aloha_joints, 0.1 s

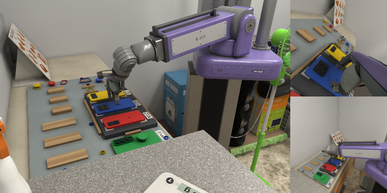R joints 55 81 10 -37 -85 100, 236 -466 75, 0 0 -100, -87 -50 0, 45, tips 15 18 122, 24 77 123, 6 77 123, -8 32 78, -18 32 70. Torso joints 696. Base. Camera 1094 -257 526, -89 -8 -45, -9 100 0
[0.965, 1.407, 0.010, -0.643, -1.489, 1.737, 0.48, 0.015, 0.018, 0.122, 0.024, 0.077, 0.123, 0.006, 0.077, 0.123, -0.008, 0.032, 0.078, -0.018, 0.032, 0.070, 0.696, 0.000, 0.000, 0.000]

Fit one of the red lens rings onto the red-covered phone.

[0.966, 1.419, 0.009, -0.643, -1.498, 1.729, 0.47, 0.015, 0.018, 0.122, 0.024, 0.077, 0.123, 0.006, 0.077, 0.123, -0.008, 0.031, 0.078, -0.018, 0.033, 0.070, 0.696, 0.000, 0.000, 0.000]
